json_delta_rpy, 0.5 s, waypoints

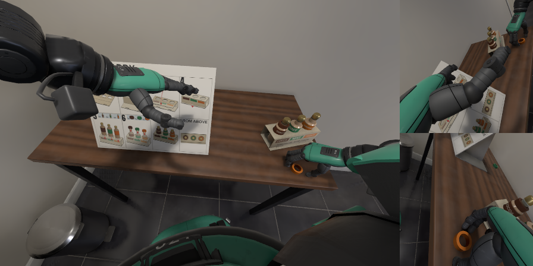R 209 -434 15, 2 1 -100, 81 58 2, 52, tips 15 13 125, 24 81 125, 6 80 126, -10 40 66, -21 39 60. L 368 -13 240, 6 -12 -99, -38 91 -14, 82, tips 116 -44 45, 27 -143 97, 3 -139 116, -7 -127 114, -17 -39 55. Base. Camera 120 -23 488, 57 -20 -80, -29 -96 3

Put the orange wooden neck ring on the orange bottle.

{"right": {"position": {"x": 0.0, "y": 0.0, "z": 0.6}, "rotation": {"roll": 0.1, "pitch": -0.1, "yaw": 0.0}, "grip": 0.41, "thumb": {"thumb_x": -0.1, "thumb_y": 6.5, "thumb_z": 0.0}, "index": {"index_x": 0.0, "index_y": -7.5, "index_z": 0.0}, "middle": {"middle_x": 0.0, "middle_y": -7.5, "middle_z": 0.0}, "ring": {"ring_x": 0.0, "ring_y": 0.1, "ring_z": -0.6}, "little": {"little_x": 0.2, "little_y": -0.1, "little_z": 0.0}}, "left": {"position": {"x": 0.1, "y": -0.5, "z": -0.2}, "grip": 0.85, "thumb": {"thumb_x": 0.0, "thumb_y": 0.4, "thumb_z": -0.9}, "index": {"index_x": 0.0, "index_y": -0.1, "index_z": -0.1}, "middle": {"middle_x": -4.0, "middle_y": 0.9, "middle_z": 0.6}, "ring": {"ring_x": 3.8, "ring_y": -0.2, "ring_z": -0.6}, "little": {"little_x": 0.2, "little_y": 0.5, "little_z": 0.5}}, "base": {"forward": -0.1, "left": 0.0, "turn_left": 0.0}}
